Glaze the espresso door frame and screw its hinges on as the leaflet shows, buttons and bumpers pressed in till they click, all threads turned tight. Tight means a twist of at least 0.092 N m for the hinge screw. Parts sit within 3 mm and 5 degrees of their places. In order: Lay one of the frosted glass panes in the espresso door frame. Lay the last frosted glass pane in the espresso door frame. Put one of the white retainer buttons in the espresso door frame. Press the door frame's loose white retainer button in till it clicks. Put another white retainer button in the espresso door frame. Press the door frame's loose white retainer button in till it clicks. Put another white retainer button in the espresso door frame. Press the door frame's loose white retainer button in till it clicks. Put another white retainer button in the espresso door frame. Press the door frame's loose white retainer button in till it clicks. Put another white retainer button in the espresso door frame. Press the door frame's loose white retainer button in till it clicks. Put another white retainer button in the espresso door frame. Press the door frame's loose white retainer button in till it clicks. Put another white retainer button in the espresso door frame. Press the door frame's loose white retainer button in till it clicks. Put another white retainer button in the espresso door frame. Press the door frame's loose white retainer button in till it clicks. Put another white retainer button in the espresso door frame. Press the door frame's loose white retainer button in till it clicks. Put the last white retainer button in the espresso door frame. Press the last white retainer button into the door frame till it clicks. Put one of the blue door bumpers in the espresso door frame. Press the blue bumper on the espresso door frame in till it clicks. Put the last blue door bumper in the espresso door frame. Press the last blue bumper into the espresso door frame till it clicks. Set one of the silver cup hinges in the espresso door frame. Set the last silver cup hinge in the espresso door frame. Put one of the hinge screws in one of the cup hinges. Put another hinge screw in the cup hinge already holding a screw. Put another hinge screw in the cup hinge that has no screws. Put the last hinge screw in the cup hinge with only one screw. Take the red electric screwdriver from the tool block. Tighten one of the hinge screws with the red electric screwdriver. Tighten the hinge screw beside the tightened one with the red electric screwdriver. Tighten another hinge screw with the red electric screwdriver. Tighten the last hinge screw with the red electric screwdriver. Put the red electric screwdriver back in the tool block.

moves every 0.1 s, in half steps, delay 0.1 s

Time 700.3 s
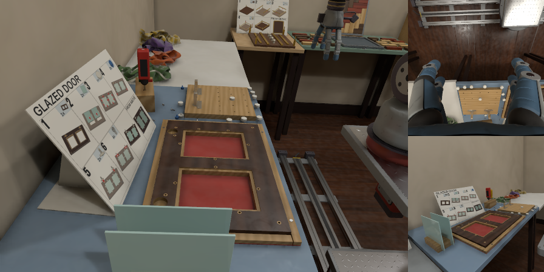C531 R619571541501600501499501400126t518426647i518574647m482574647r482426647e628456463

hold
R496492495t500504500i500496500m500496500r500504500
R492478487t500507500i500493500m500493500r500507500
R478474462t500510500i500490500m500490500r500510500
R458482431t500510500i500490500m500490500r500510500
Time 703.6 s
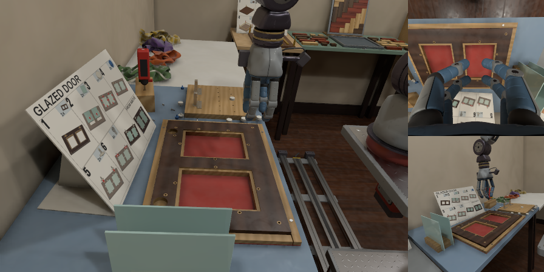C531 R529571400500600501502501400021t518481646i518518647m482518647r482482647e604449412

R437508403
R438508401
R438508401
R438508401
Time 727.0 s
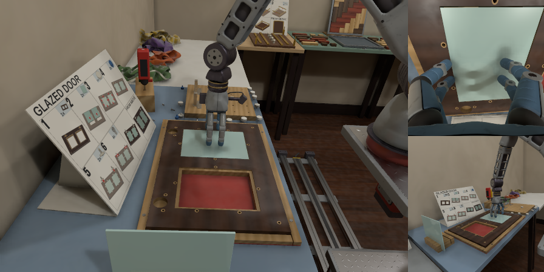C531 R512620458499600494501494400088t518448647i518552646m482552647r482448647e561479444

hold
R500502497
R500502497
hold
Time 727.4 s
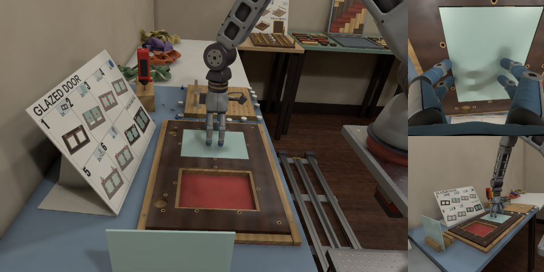C531 R512620458499600495500495400088t518448647i518552646m482552647r482447646e561479443

Rr500502500
hold
Rr500503500
R500498500t500501500i500497500m500498500
R501482498t500505500i500494500m500495500r500506500
R499460494t500508500i500490500m500491500r500508500
R495436472t500511500i500489500m500489500r500510500
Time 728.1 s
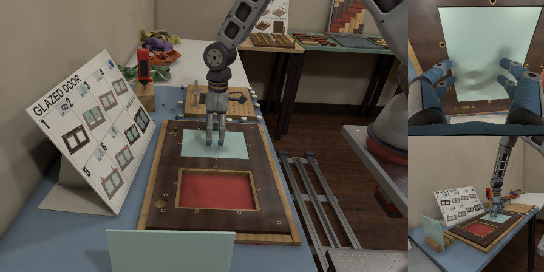C531 R512619458499600494501494400085t518449647i518550646m482550647r482449646e561478443

R492426445i500488500m500488500r500511500
R491428423503500500500t500506500i500488500m500488500r500512500
R490438411t500504500i500488500m500488500r500512500
R488448403t500506500i500488500m500488500r500512500
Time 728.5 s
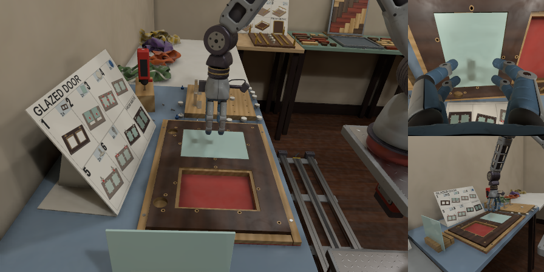C531 R511605448499600495501495400061t518460647i518537646m482537647r482461646e568469435

R488454400t500509500i500489500m500488500r500512500
R486458399500500500500t500511500i500489500m500489500r500512500
R487460397t500511500i500496500m500495500r500506500
R486466396500500500500t500511500i500496500m500495500r500504500
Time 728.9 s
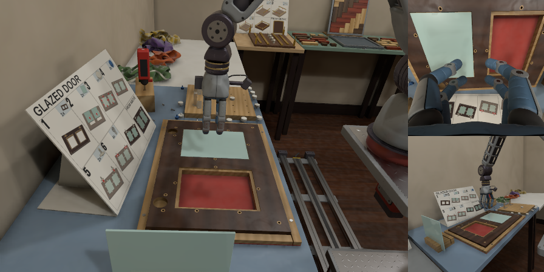C531 R508595427499600496500496400038t518469647i518524646m482524647r482475646e573464423

R487468395t500506500r500503500
R487470395500500500500i500500501m500499500r500500501
R487470395t500506498i500492498m500491497r500509498
R485472394501498498500t500502500i500499500m500499500r500501500
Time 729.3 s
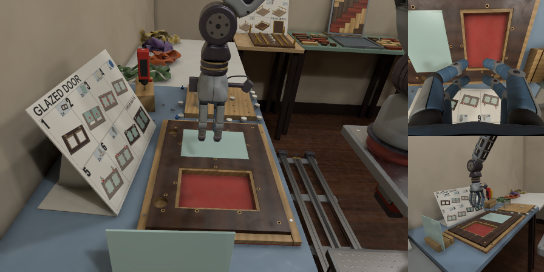C531 R505588406499600497500497400026t518479647i518520646m482519647r482479647e576462412

R485474394t500504499i500495499m500495499r500505499
R486476392502500501500t500499501i500502501m500504501r500498501
R486478392i500502501m500503501
R486478392
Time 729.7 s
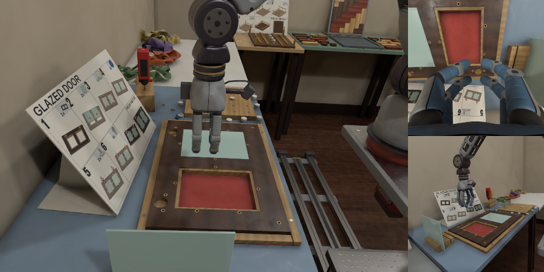C531 R502583384499600498501498400018t518483646i518517646m482516646r482483646e576463402

R485480394500500500500
R486480392
R485484391
R486486392500500500500
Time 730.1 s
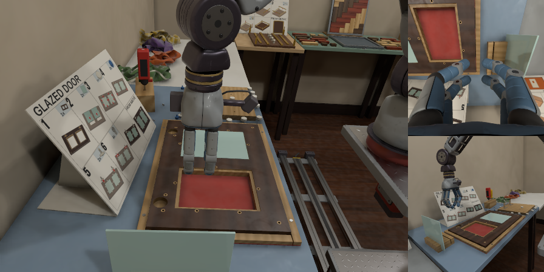C531 R499578361499600499501499400021t518481647i518519647m482519647r482482647e574466392

R486488392
R487492397
R487498407500500500500
R491508437
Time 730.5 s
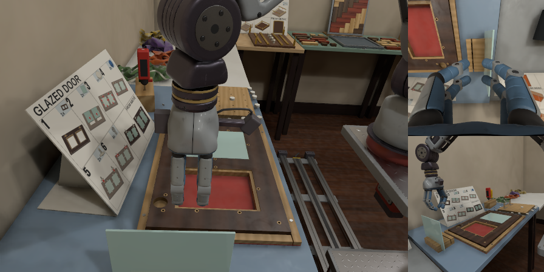C531 R496576339499600499501499400022t518481647i518519647m482519647r482482647e571472381

R496516468
R499514492
R500506497
hold
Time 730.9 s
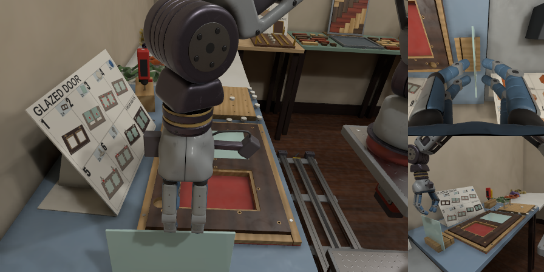C531 R495578331499600500501500400022t518481647i518519647m482519647r482482647e569477376

hold
R489512502502498501500t500502499i500497499m500497499r500503499
R480528503t500506498i500492497m500492497r500508497
R475552504500498500500t500502499i500498499m500498499r500502499
R477560505t500504499i500495499m500495499r500505499
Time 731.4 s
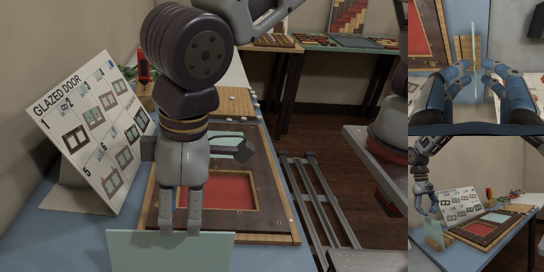C531 R493581331499600500502500400017t518483646i518516646m482516646r482484646e567479375

R483556503t500498501i500503502m500503502r500496502
R494536501
R500518500
hold
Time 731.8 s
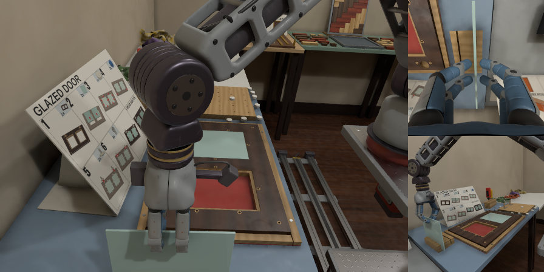C531 R490591331499600500502500400015t518484646i518515646m482515646r482484646e562484374

hold
Rt500501500i500498500m500498500r500502500
Rt500504500i500495500m500495500r500505500
hold
Rt500504500i500495500m500495500r500505500
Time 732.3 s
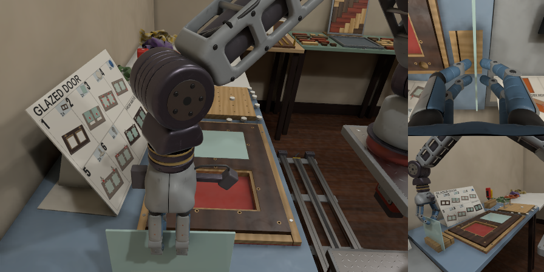C531 R490592332499600500502500400012t518486646i518514647m482514647r482485647e562485374

Rt500504501i500494500m500494500r500505500
Rt500504501r500505500
Rt500505500i500494500m500494500r500505500
Rt500506500i500495500r500503500
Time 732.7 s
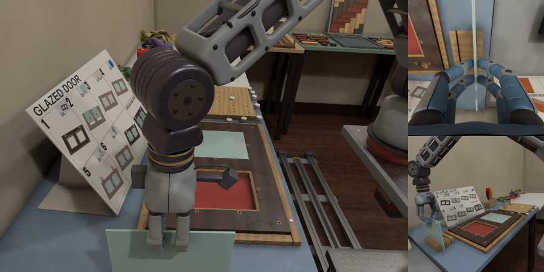C531 R490592331499600500502500400003t518490647i518509647m482509647r482490647e562485374

Rt500511494i500485492m500484492r500515492
Rt500520488i500471481m500471481r500529482
Rt500528481i500461470m500461470r500539471
Ri500462472m500462472r500537473
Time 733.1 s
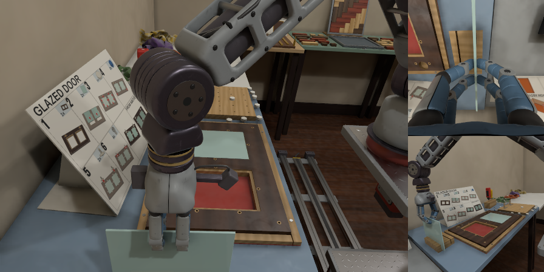C531 R490592332499600500502500400000t518493646i518506646m482506646r482492646e562485374

Rt500526483i500463473m500463473
Rr500537474
hold
hold
hold
R500496500
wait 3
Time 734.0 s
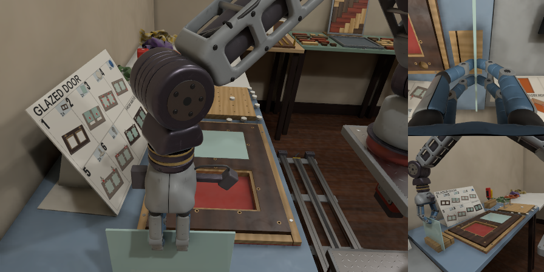C531 R490592331499600500502500400000t518493646i518506646m482506646r482493646e562485374

R500482500
R500464500
R500444500
R501438506
R510452534
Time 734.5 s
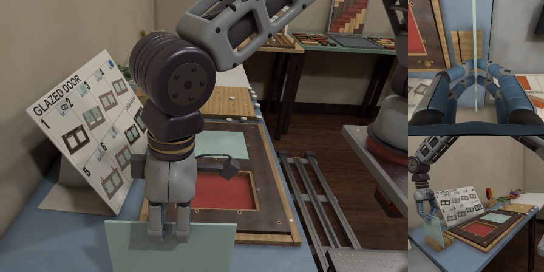C531 R490586331499600500502500400000t519493646i518506646m482506646r482493646e564482375

R517476569
R524492593502500501500
R527494603
R529494607
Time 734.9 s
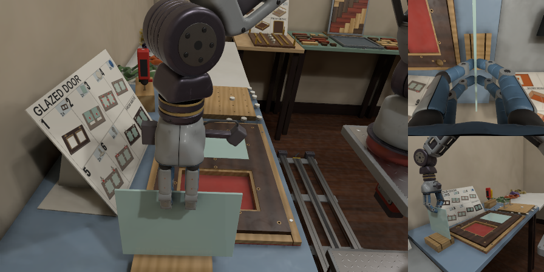C531 R493580343498600500502500400000t519493646i518506646m482506646r482493646e569474382

R528496609500500500500
R526498607
R528498606502502501500
R528498606
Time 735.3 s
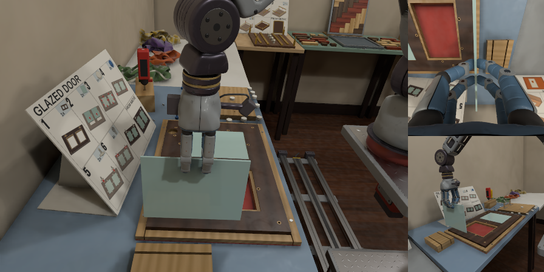C531 R499579365497600500502500400000t519493646i518506646m482506646r482493646e575466394

R528498606
R526500607499500502500
R529502607
R529502607
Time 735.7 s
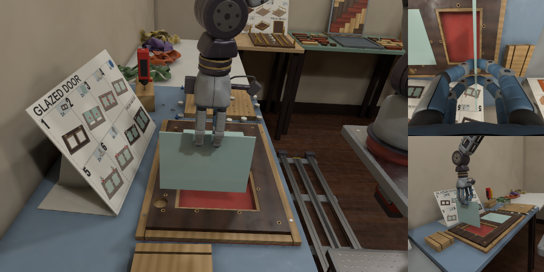C531 R505580387496600500501500400000t519493646i518506646m482506646r482493646e580460404

R527504603502502501500
R525508599
R522512587
R515518558
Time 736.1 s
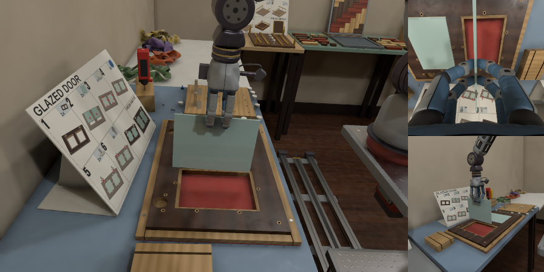C531 R510581409495600499500499400000t519493646i518506646m482506646r482493646e585457413

R507518527
R501514508
R500504503
hold
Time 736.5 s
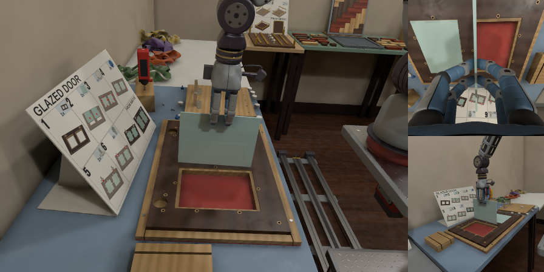C531 R512585417495600500500500400000t519493646i518506646m482506646r482493646e584457416

hold
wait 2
R500500497
hold
R500500500
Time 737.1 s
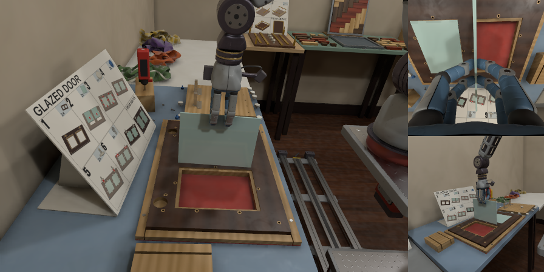C531 R512585417495600500500500400000t519493646i518506646m482506646r482493646e584457416

hold
hold
R503508500
R506518499
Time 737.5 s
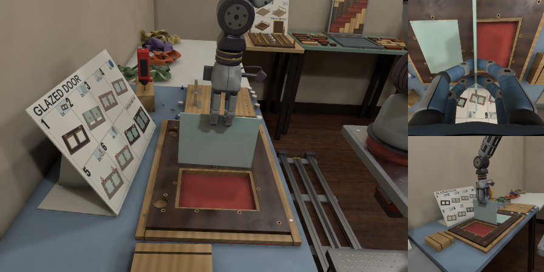C531 R512585417495600500500500400000t519493646i518506646m482506646r482493646e584457416

R509518501t500525484i500462472m500463472
R509508501
R504504501501500498500
R497504500501500496500
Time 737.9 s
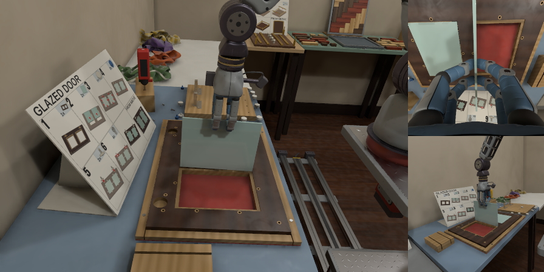C531 R514589417496600500500500400000t519493646i518506646m482506646r482493646e582458416

R493504503501500496500
R492504501503500495500
R495504487512500497500
R499502470523500499500
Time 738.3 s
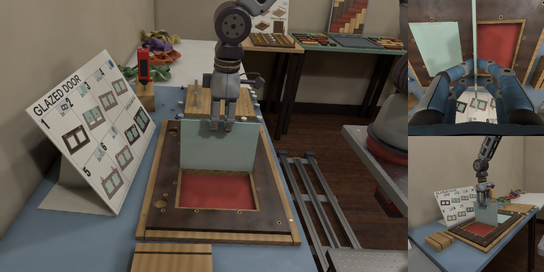C531 R513590417499600502500502400000t519493646i518506646m482506646r482493646e580459416

R501502457533500502500
R500506451539500501500
R500510448540500502500
R499512450540500502500
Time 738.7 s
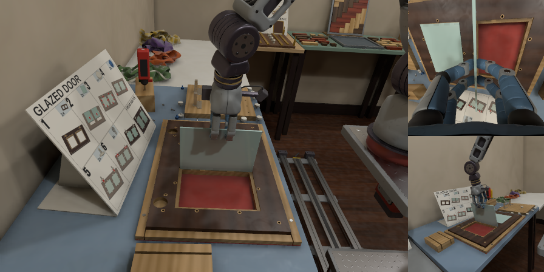C531 R513591409499597525500525403000t519493646i518506646m482506646r482493646e578461407

R499516453539500501500
R501520454539500501500
R500522456540500502500
R500526456540500502500
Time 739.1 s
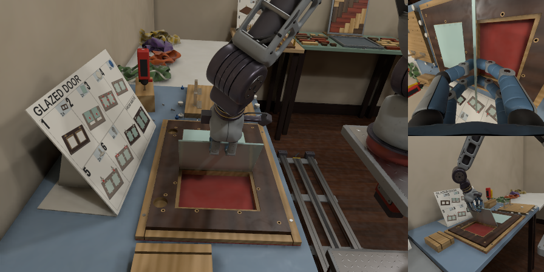C531 R513594400498586550500550414000t519493646i518506646m482506646r482493646e572468393

R501528461539500501500
R502528467534500500500
R500522476527500500500
R500516486517500500500t500519489i500470480m500470481r500529482
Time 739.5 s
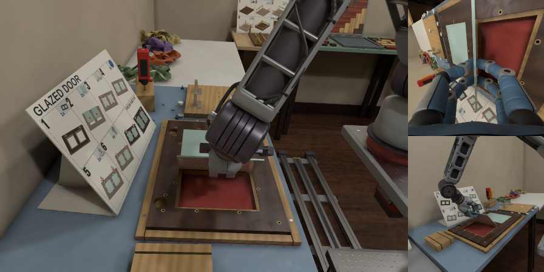C531 R513600393499571571500571429000t519493646i518506646m482506646r482493646e565480378

R501506496503500500500t500507497i500489495m500489495r500511495
R500498500493500500500t500499500i500500501m500500501r500500501
R499496504487500501500i500501500m500501500r500499500
R499500502487500501500i500499500m500499500r500501500
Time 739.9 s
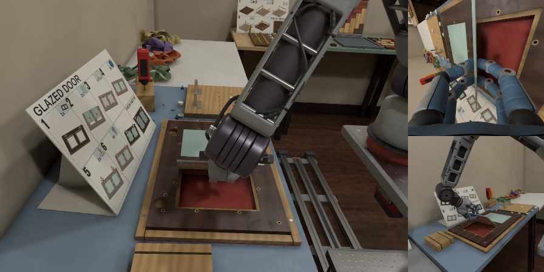C531 R513601392499570572500572430001t519491646i518508647m482508647r482491647e563483375

R500504500487500501500i500499499m500499499r500501499
R500506500487500501500t500500499i500499499m500499499r500500499
R500510500487500498500t500496500i500503499m500503499r500496499
R501512498487500498500t500498500i500502499m500502499r500498500
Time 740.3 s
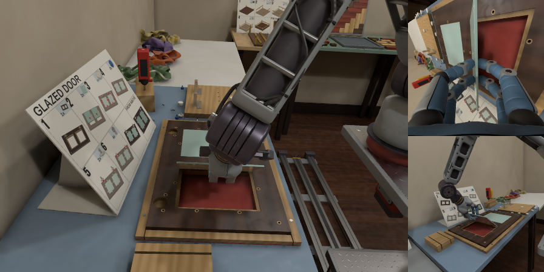C531 R513601391498576565500565424002t519491646i518509647m482509647r482491646e565480378

R500514497487500501500t500495500i500505499m500505499r500495500
R500514497487500501500t500498500i500504499m500504499r500498500
R500518497486500500500t500495500i500507499m500507499r500495500
R501518498486500500500i500505500
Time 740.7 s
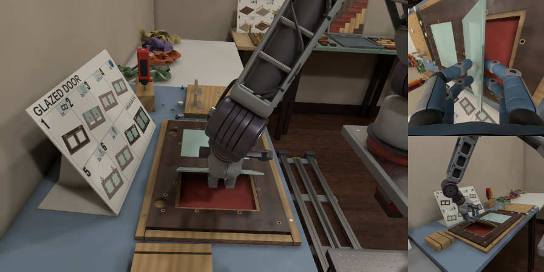C531 R513605390498581558500558419013t519486646i518515646m482515646r482487646e564479380

R500518500487500501500t500494501i500507500m500507500r500494501
R500520500488500499500i500505500
R502520501488500499500t500494500i500507500m500507500r500494500
R500520503487500501500t500497500i500504500m500503500r500496500
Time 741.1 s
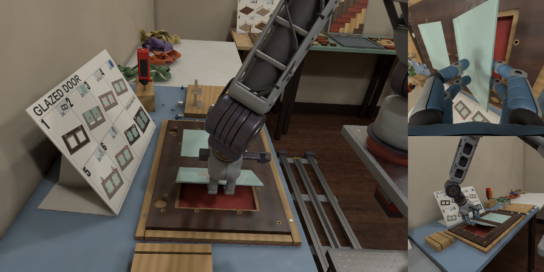C531 R513609390499586550500550414027t519480647i518524646m482524646r482481647e564479382

R500520503487500501500t500494500i500505500m500505500r500494500
R500520503486500500500t500496500m500502500
R501518506486500500500t500493500i500505500m500505500r500493500
R500516507487500501500t500492500i500507500m500507500r500492500
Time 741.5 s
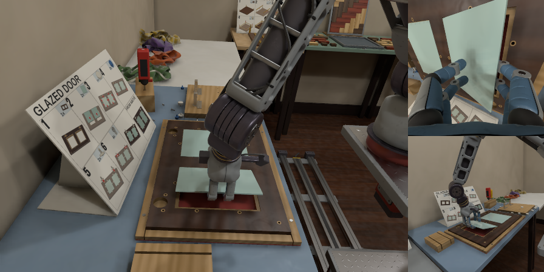C531 R513613390498591542500542409040t519475647i518530646m482530646r482475647e562479384

R499516504488500499500t500490500i500510499m500510499r500490500
R500514503487500498500t500489500i500512499m500512499r500489500
R500512500486500500500t500489500i500514499m500514499r500488500
R501508498487500501500i500512499m500512499
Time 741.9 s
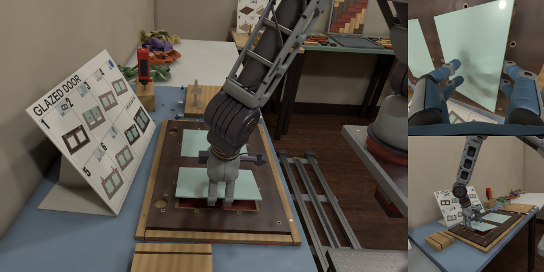C531 R513617391499594534500534406064t519463647i518542646m482542646r482464647e561479388

R499504494
R500500490i500502500m500502500
R500500486i500498501m500498501
R500500486i500497501m500496501r500499500
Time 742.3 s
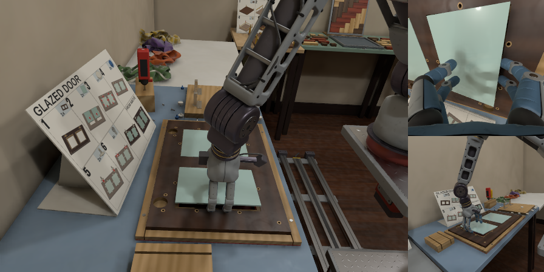C531 R513618389498595530500530405078t519457647i518551645m482552645r482458647e561478389

R499500484i500494501m500494501
R500498483i500494501m500494501
R501492481
R501484481m500497500
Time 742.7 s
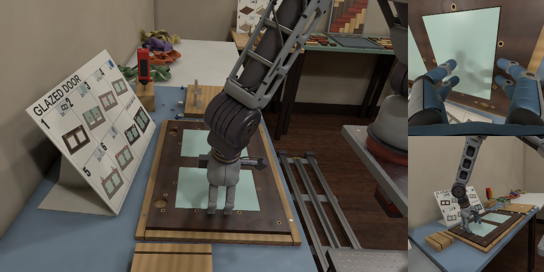C531 R513617386498595530500530405073t519457647i518545646m482545646r482457647e561479387

R500470486
R501462488i500499500m500499500
R500470493
hold
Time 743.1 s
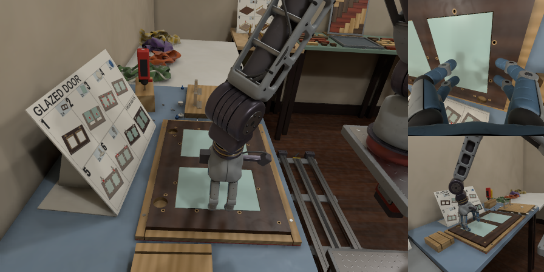C531 R513611383498595530500530405071t519457647i518544647m482543646r482457647e565476386

hold
hold
R500484500497500500500t500503500i500497500m500496500r500503500
R501462506496500499500t500507500i500493500m500493500r500507500
R507434522493500500500t500510500i500490500m500490500r500510500
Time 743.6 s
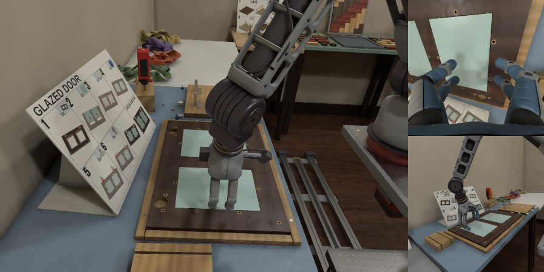C531 R513610383498596530500530404070t519457647i518543647m482543647r482457647e566474387

R512420538491500499500t500507500i500493500m500493500r500507500
R519414556490502500500t500508498i500488498m500488498r500512498
R523422568490502500500t500501500i500499500m500499500r500501500
R526430577488500499500t500503500i500498500m500498500r500502500
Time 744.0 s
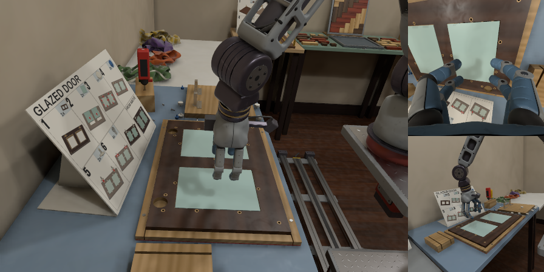C531 R515594390498597524500524403050t519467646i518533646m482533646r482467646e576464396

R528438581490500497500t500506500i500491499m500491499r500509499
R530444585490500497500t500517495i500476493m500476493r500524493
R530448588488500499500t500501500i500498500m500498500r500502500
R531452591488500499500t500495501i500507502m500508502r500492502
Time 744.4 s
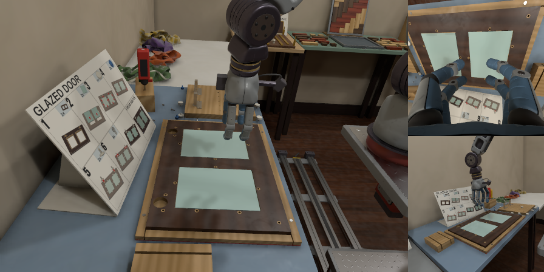C531 R521581406499599516500516401032t519475645i518523645m482522645r482478645e590455408

R531456594488500499500m500514504
R533462595488502499500
R533468595488502499500
R529476590490500500500
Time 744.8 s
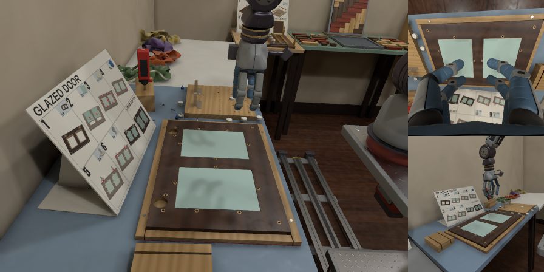C531 R528572425499600507500507400042t519471646i518529647m482529647r482471647e602450417

R526486580491500499500i500501500
R518502554494500498500
R509514529
R504514508
